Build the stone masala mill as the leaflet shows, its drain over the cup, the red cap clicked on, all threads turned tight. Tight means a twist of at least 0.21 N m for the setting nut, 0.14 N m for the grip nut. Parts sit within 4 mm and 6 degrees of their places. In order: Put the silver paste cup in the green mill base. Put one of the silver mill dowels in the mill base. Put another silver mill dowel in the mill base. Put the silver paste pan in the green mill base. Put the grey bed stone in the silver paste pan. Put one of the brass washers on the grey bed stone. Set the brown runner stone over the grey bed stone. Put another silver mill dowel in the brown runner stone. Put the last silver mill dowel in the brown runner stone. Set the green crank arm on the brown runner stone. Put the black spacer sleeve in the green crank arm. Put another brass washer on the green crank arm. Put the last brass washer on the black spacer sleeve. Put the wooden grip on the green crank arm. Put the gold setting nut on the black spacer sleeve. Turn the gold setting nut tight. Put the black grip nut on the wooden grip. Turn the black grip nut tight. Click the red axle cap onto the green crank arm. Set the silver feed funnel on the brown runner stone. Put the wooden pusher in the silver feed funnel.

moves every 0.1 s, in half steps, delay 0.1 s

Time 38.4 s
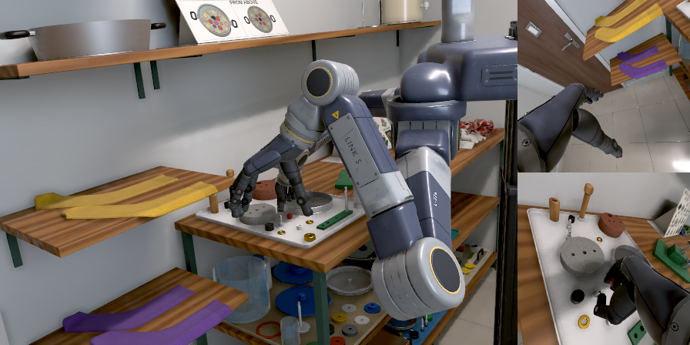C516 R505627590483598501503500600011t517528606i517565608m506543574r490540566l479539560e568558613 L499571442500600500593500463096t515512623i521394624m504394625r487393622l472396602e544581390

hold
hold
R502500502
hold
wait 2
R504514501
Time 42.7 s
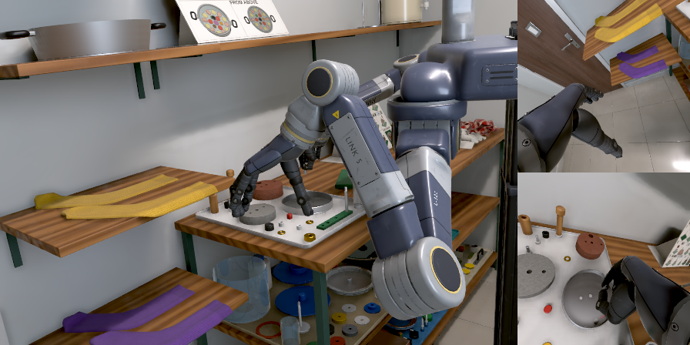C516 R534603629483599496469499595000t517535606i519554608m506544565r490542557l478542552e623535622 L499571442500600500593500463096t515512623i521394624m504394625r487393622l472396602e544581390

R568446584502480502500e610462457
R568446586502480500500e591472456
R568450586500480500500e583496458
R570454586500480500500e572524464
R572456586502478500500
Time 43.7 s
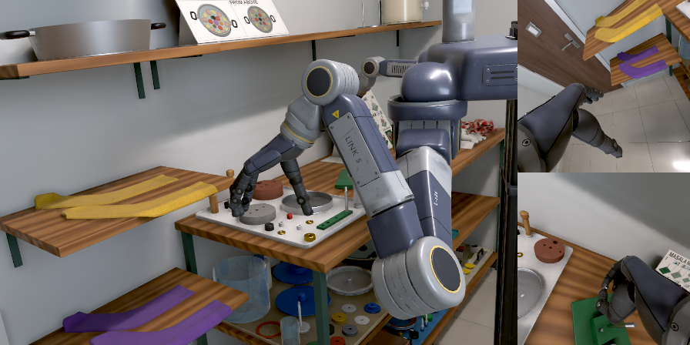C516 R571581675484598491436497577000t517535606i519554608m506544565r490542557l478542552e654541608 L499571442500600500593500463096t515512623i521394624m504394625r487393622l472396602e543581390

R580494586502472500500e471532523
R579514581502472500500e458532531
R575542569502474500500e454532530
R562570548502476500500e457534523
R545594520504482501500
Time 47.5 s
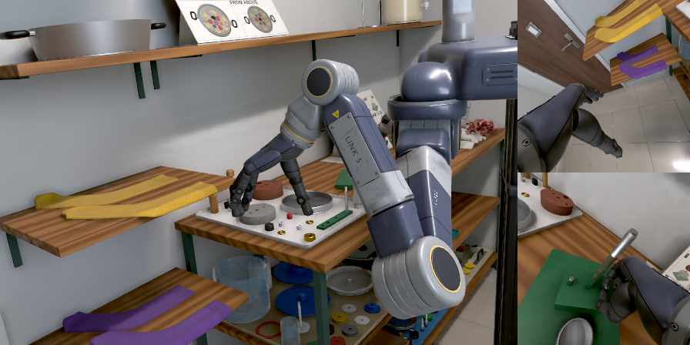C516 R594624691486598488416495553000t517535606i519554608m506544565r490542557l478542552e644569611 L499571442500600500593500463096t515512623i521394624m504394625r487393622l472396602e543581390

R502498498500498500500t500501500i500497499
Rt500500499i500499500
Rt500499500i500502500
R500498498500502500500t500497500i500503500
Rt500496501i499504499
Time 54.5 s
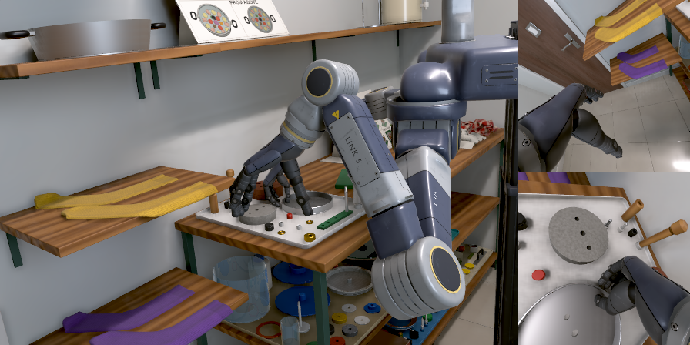C516 R508636633528596496405529514016t515531625i521561626m504562626r487563622l472564610e593559622 L499571442500600500593500463096t515512623i521394624m504394625r487393622l472396602e544581390

Rt500506500i500494500m500494500r500495500l500493499
Rt500506500i500494500m500494500r500495500
Rt500505500i500493500m500494500r500495500l501495500
Rt500506499i500499499m500495499r500495500l501496500
Rt500503499i500497499m500499499r500493500l500495500
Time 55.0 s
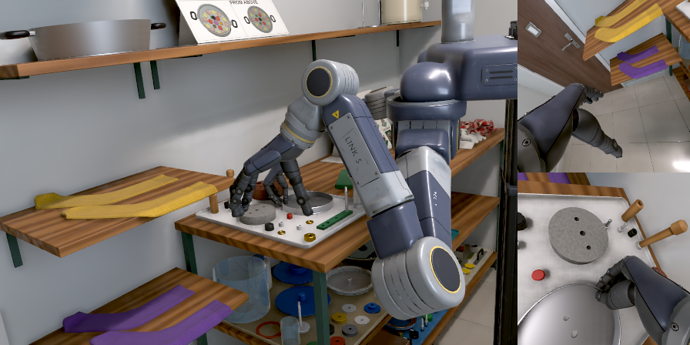C516 R508636633528596496405529514000t515538625i521554626m504552626r487554622l473554609e593559622 L499571442500600500593500463096t515512623i521394624m504394625r487393622l472396602e544581390

Rt501512496i499492497m500497498r500493500l500494500
Rt502522491i499486495m501494497l500496500
Rt504529486i498482492m501492496
Ri498483492
Rt503528486m500492496
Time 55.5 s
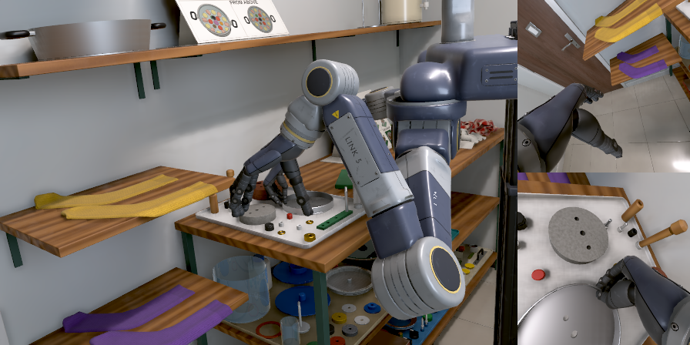C516 R508636633528596496405529514000t516540624i524552626m505552625r487548622l472549609e593559622 L499571442500600500593500463096t515512623i521394624m504394625r487393622l472396602e544581390

R502496498
R502482500i496483492
R502466500
R504454501
R506448501e508472503
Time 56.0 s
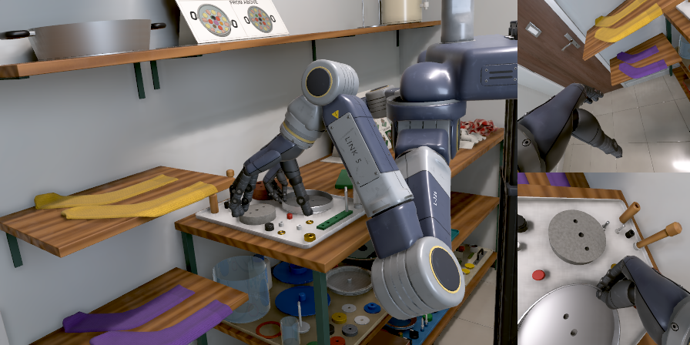C516 R508630633528596496405528514000t515540624i518553626m504552625r487547622l472549609e595556623 L499571442500600500593500463096t515512623i521394624m504394625r487393622l472396602e544581390

R517440509500496500500e511466506
R529432518500492500500e525464507
R544424528498492498500
R552420538498490498500
R560422541500488498500
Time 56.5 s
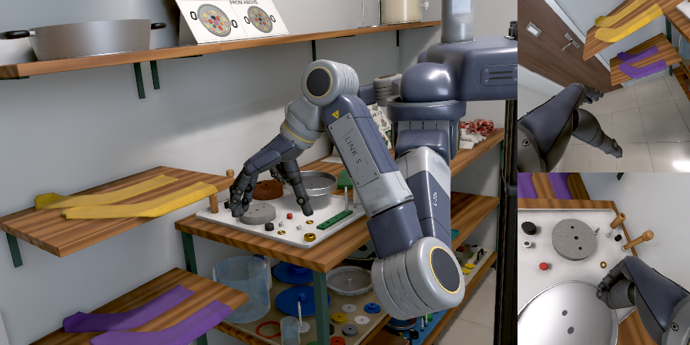C516 R517611640528596498404528508000t515540624i518553626m504551625r487547622l472549609e604547625 L499571442500600500593500463096t515512623i521394624m504394625r487393622l472396602e544581390

R563424544500490498500e543470500
R565426544498490500500e541468497
R565428544498488500500t502528487i502481492e535472496
R567430547498488498500e532474494
R568432549500490498500e525474494
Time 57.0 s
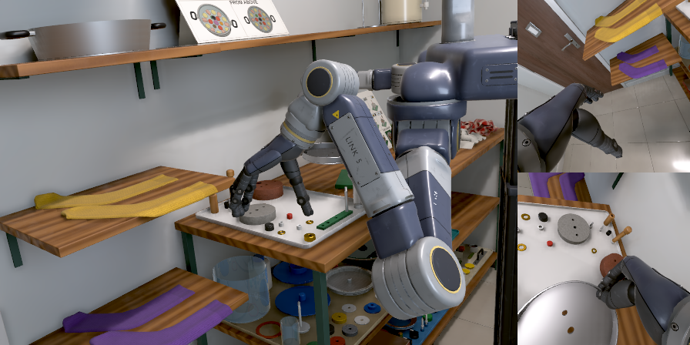C516 R535591653528596501404528497000t515540624i519553626m504551625r487547622l472549609e616540624 L499571442500600500593500463096t515512623i521394624m504394625r487393622l472396602e544581390

R570436549500490498500e521476494
R572440550498488498500e513474494
R574442550498488498500
R576448552500488498500
R577458555500488498500
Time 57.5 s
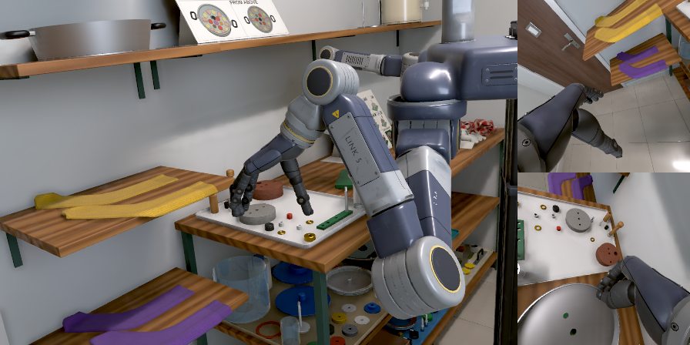C516 R555576667527596503405527487000t514540624i519552626m504552625r487547622l472549609e621534622 L499571442500600500593500463096t515512623i521394624m504394625r487393622l472396602e544581390

R578470553500488498500
R565496544500488498500
R551522532500492498500
R529532518500496498500e502510500
R515530507e504508501
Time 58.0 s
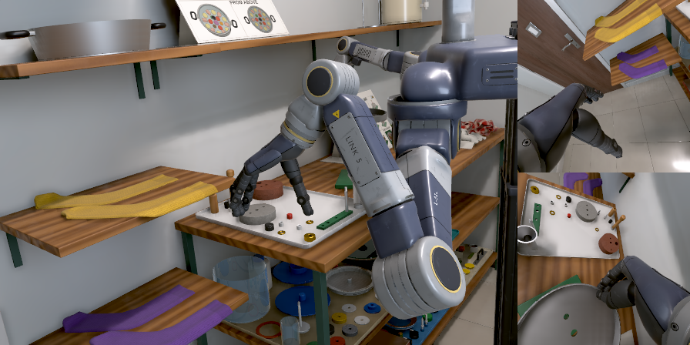C516 R570576678527596505406527479000t514540624i519552626m504552625r487547622l472549609e621535622 L499571442500600500593500463096t515512623i521394624m504394625r487393622l472396602e544581390

R504526499e504510501
R501522496
R501510496
R500500498502500498500
hold
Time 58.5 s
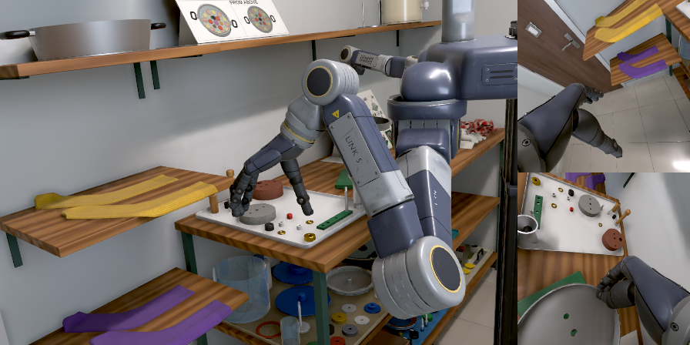C516 R571582679527596506406528478000t514540624i519552626m504552625r487547622l472549609e622537623 L499571442500600500593500463096t515512623i521394624m504394625r487393622l472396602e544581390

R500496498500500498500
hold
hold
R501502496499498496500
R499506496498496491500
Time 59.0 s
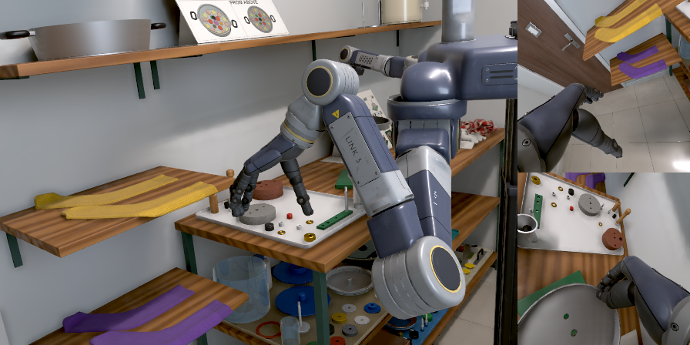C516 R571582679528596506407529478000t514540624i519552626m504552625r487547622l472549609e621537623 L499571442500600500593500463096t515512623i521394624m504394625r487393622l472396602e544581390

R499506496496496491500
R499504496495498493500
R501502496i500482492m501493497
hold
Rt502528486i499483492
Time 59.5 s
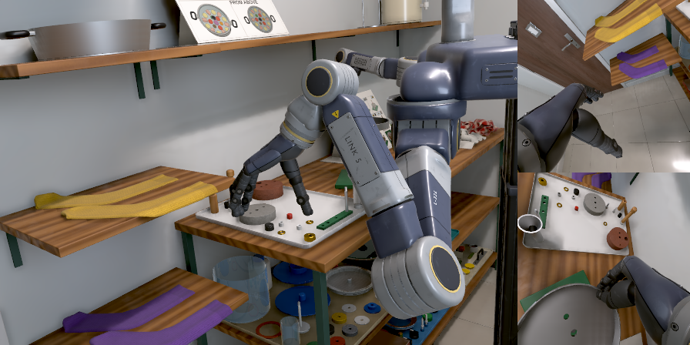C516 R570584679533595503409532475000t515539624i522551626m504552626r487548622l472549609e617538623 L499571442500600500593500463096t515512623i521394624m504394625r487393622l472396602e544581390

Ri497486494m500492496r501495497
R500496498502500498500
R498496498507504497500
R498496498511510498500i499483492m501493496r501498499
R500496498508508499500
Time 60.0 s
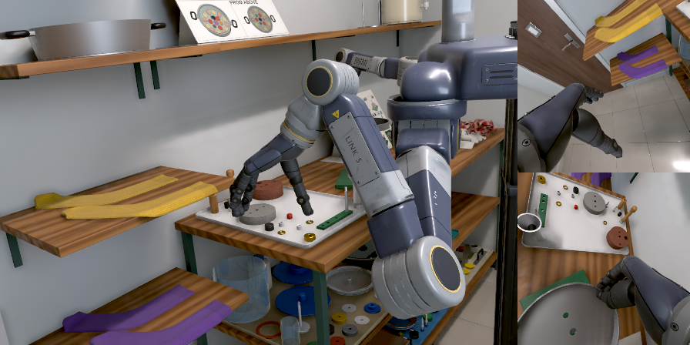C516 R570584679533594506408534480000t515540624i522552626m503552625r488545620l472549609e620537623 L499571442500600500593500463096t515512623i521394624m504394625r487393622l472396602e544581390

Rr501500500
Rt501529486i495489495
Ri494491496
R500496498500502500500
R504496501498510502500i497485493
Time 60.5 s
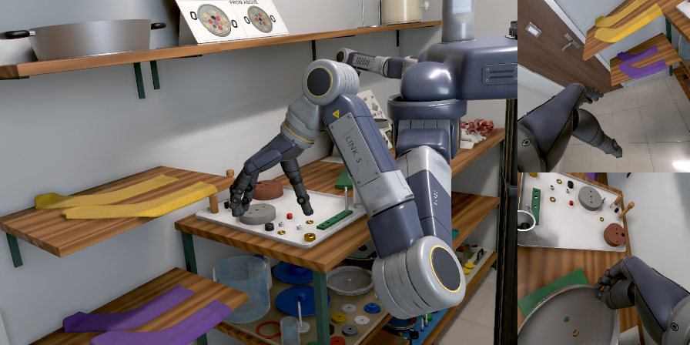C516 R570584679533594507408534482000t515540624i522553626m504552625r488546621l472549609e621537623 L499571442500600500593500463096t515512623i521394624m504394625r487393622l472396602e544581390

R505496505495516505500
R503502505495512503500
R502508502t502529486i494489495
R500510498500502500500
R501508496
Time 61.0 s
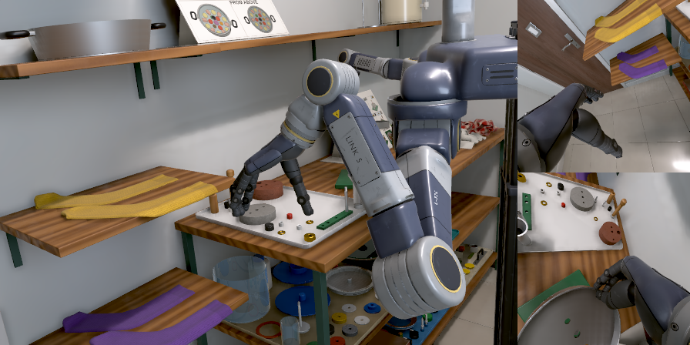C516 R570585680531595501405531488000t515540624i524551625m504552625r488548621l472549609e621539623 L499571442500600500593500463096t515512623i521394624m504394625r487393622l472396602e544581390

Rt503529486i496485494
hold
hold
R500514498t505529486i499484492
R500534498
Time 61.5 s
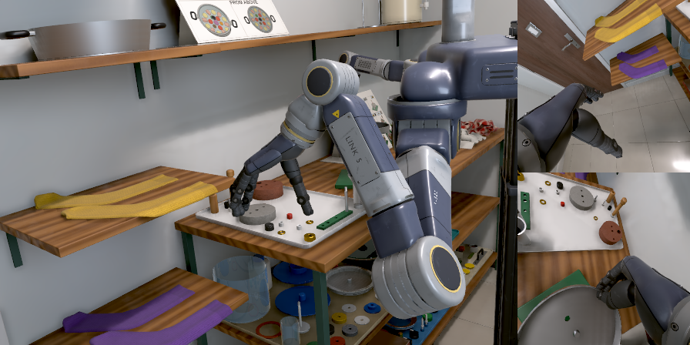C516 R570587680530595501405530489000t514540624i520552626m504552625r488547621l472549609e621540623 L499571442500600500593500463096t515512623i521394624m504394625r487393622l472396602e544581390

R503544496e506518499
R502546498i496486494e504518499
R503546496e502520500
R503548496
R502548498
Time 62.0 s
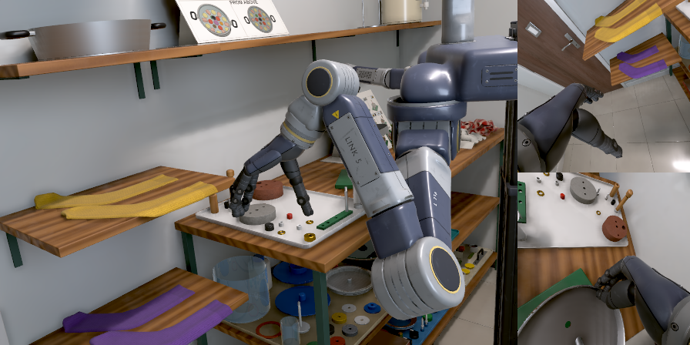C516 R570601680531595501405531489000t515540624i525550626m504551625r488549622l472549609e622546623 L499571442500600500593500463096t515512623i521394624m504394625r487393622l472396602e543581390

R500550498r500496498
R496550497
R498564500
R497566504
hold
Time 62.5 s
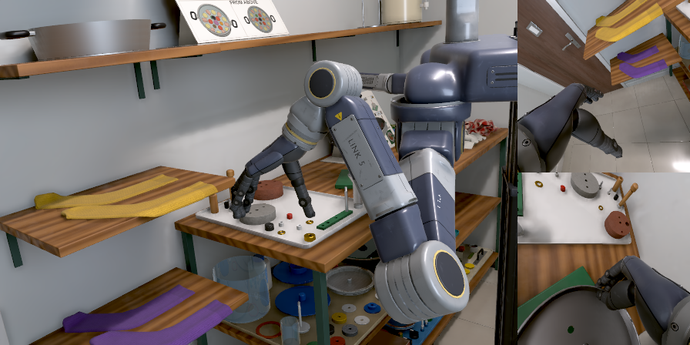C516 R571603679531595504405531490000t514539624i524548625m504550624r487547621l472549609e622549623 L500571440500600501593500463096t515512623i521394624m504394625r487393622l472396602e543581390

hold
R496510513498500498500 L496498513
hold
Ri495486493m501494497
hold
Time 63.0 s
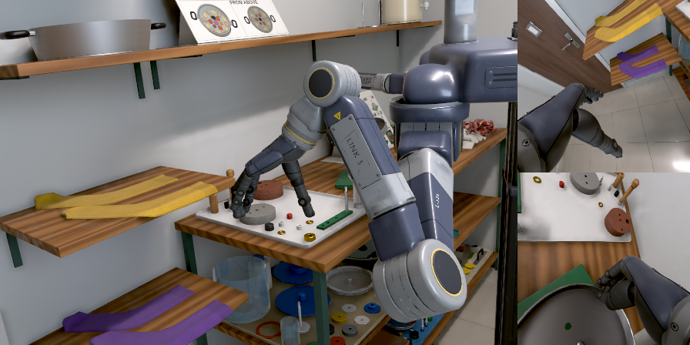C516 R570603681533594504406533491000t515539624i523550625m504550624r488546620l472549609e622548623 L499571442500600500593500463096t515512623i521394624m504394625r487393622l472396602e543581390

hold
R496510499 L500500502
R498508500 L499500504
hold
R498506500
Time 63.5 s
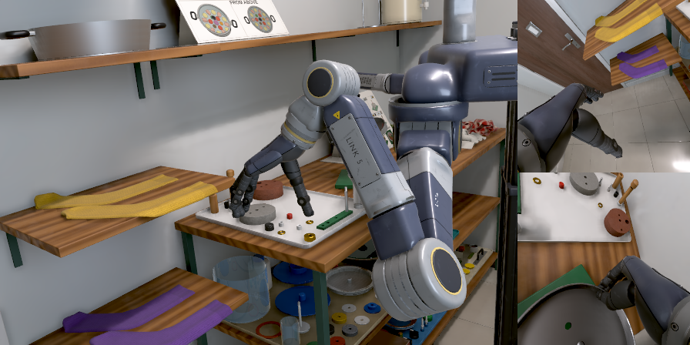C516 R570603681532595504406533490000t514539624i518550625m505550624r487546621l472549609e622548623 L499571442500600500593500463096t515512623i521394624m504394625r487393622l472396602e543581390

R498504498
R500502498500500502500
hold
R500500498t504528487i501483492m500493496
R498496498
R498492498
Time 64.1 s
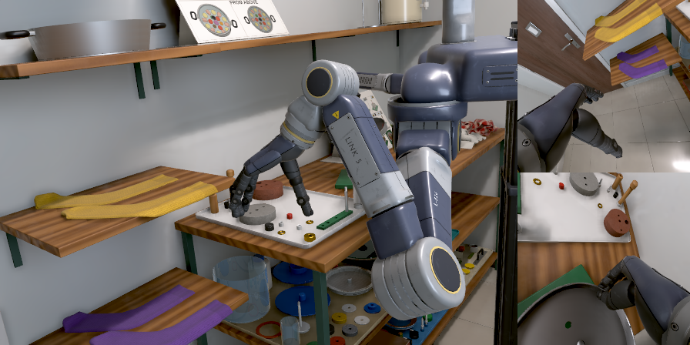C516 R571603681532595503406532490000t515540624i520551625m505551625r487547621l472549609e622548623 L499571442500600500593500463096t515512623i521394624m504394625r487393622l472396602e543581390

R498490498i499484493m500492496
R498488498
R498486498
R498486498
R500486498
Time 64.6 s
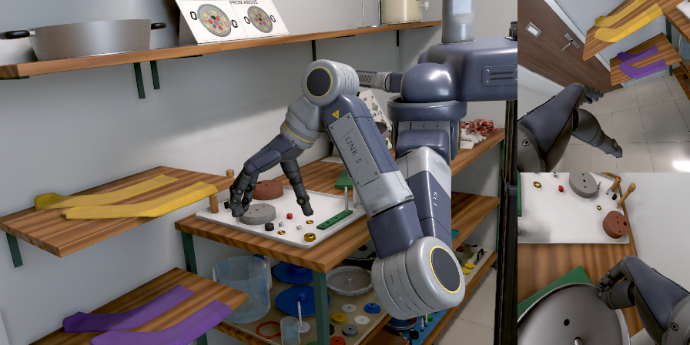C516 R570600681531595503406532490000t515539624i521551626m505551625r488546620l472549609e622547623 L499571442500600500593500463096t515512623i521394624m504394625r487393622l472396602e543581390

R500484498
R501484496
R500486498
R502486498
R500486498
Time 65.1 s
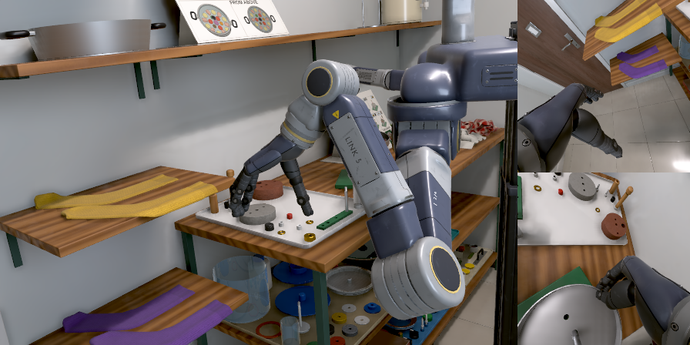C516 R570597681531595503406531490000t515539624i521551626m505551625r488545620l472549609e622545623 L499571442500600500593500463096t515512623i521394624m504394625r487393622l472396602e543581390

R501486496
R501486496t502529487i499485493m500491495e496486501
R502484498
R502484498
hold
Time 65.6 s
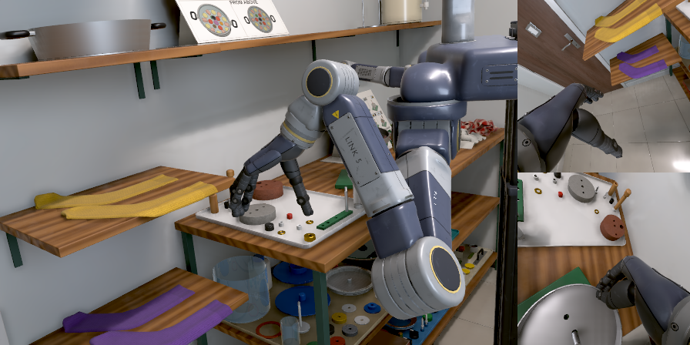C516 R570594681531595503406531490000t515539624i520552626m504551625r488545620l472549609e622543623 L499571442500600500593500463096t515512623i521394624m504394625r487393622l472396602e544581390

R501494496
hold
R502496498
hold
hold
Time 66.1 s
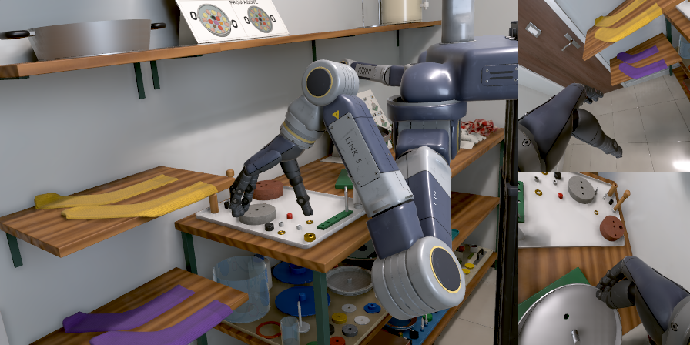C516 R570593681531595503406531490000t515539624i520552626m504551625r488545620l472549609e622543623 L499571442500600500593500463096t515512623i521394624m504394625r487393622l472396602e544581390

R501498496496496497500t501528487r500500501
R501500492491490494500
R499504492488488490500
R499504492488486490500
R501504492489488492500
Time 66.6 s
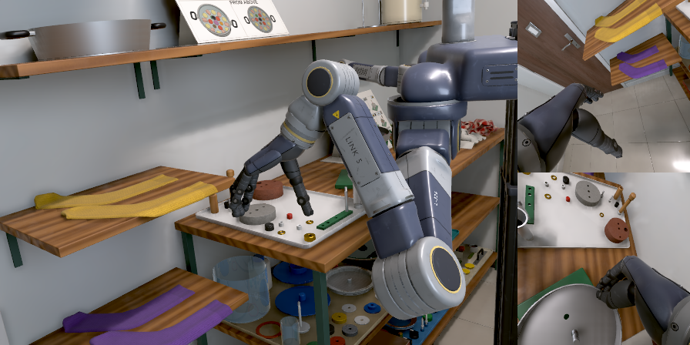C516 R570594680535594499408534481000t515539624i520552626m504551625r488546621l472549609e613543624 L499571442500600500593500463096t515512623i521394624m504394625r487393622l472396602e544581390

R503506494
R503508496499498496500
R503508496
R502508498
R502508498
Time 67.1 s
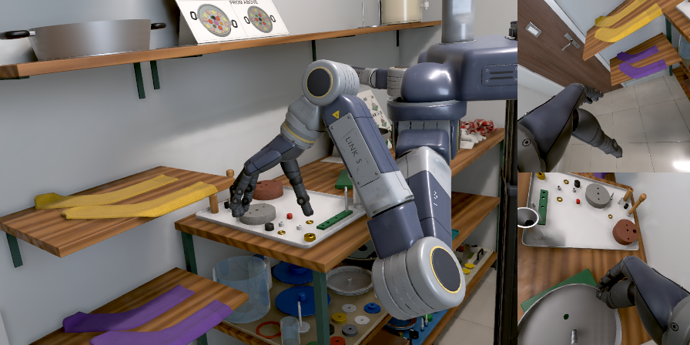C516 R570597679538592497410536476000t514540624i520552626m504551625r488546621l472549609e610544625 L499571442500600500593500463096t515512623i521394624m504394625r487393622l472396602e544581390

R502506498
hold
hold
hold
R503496496500498502500
R503498494499498506500
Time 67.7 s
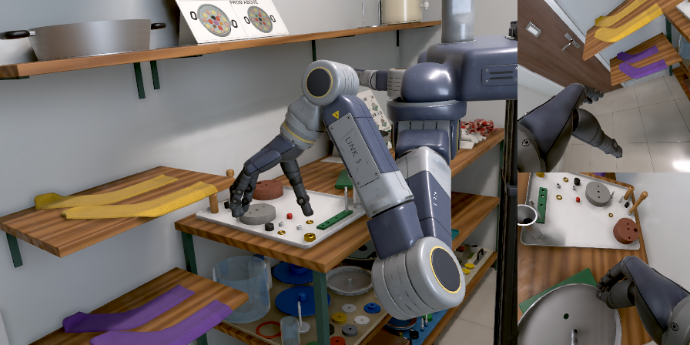C516 R570598679537593497410536475000t515540624i520552626m504551625r488546621l472549609e610545625 L499571442500600500593500463096t515512623i521394624m504394625r487393622l472396602e544581390

R503502494499498506500
R503504496
R500506498
R500510498
R501510496
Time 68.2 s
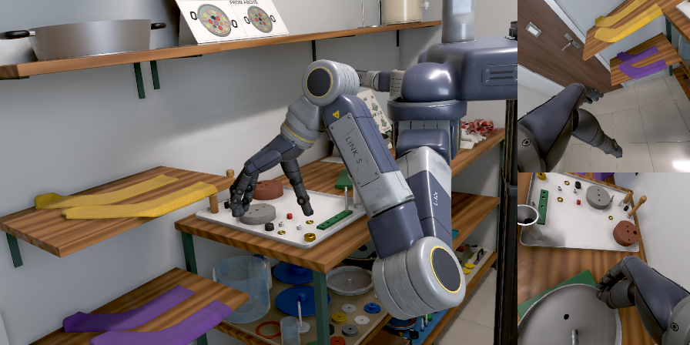C516 R570600679535594496409533474000t514540624i520552626m504551625r488546621l472549609e612547625 L499571442500600500593500463096t515512623i521394624m504394625r487393622l472396602e544581390

R502508498500500500500
R502506498
R501508496
R501508496
R502508498
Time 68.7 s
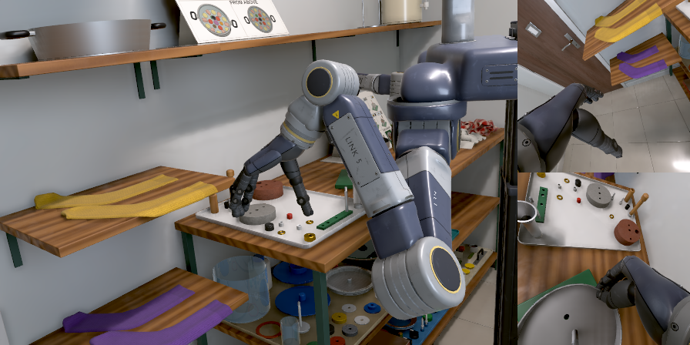C516 R570603679534594496409532474000t514539624i520552626m504551625r488546621l472549609e612548625 L499571442500600500593500463096t515512623i521394624m504394625r487393622l472396602e544581390

R502508498
R500508498
R500508498
R501508496
R503508496
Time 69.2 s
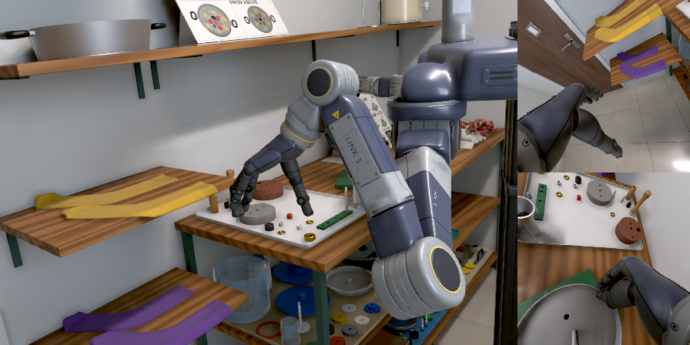C516 R570607679534594496409532474000t514540624i520552626m504551625r488546621l472549609e612550625 L499571442500600500593500463096t515512623i521394624m504394625r487393622l472396602e544581390

R502508498
R500508498
R500508498
R502508498
R502508498
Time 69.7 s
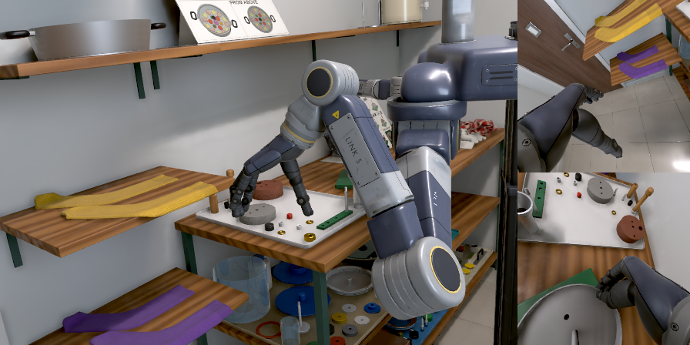C516 R570610679534594496409532474000t514540624i520552626m504551625r488546621l472549609e612552624 L499571442500600500593500463096t515512623i521394624m504394625r487393622l472396602e544581390

R501504496
R501500496
hold
hold
hold
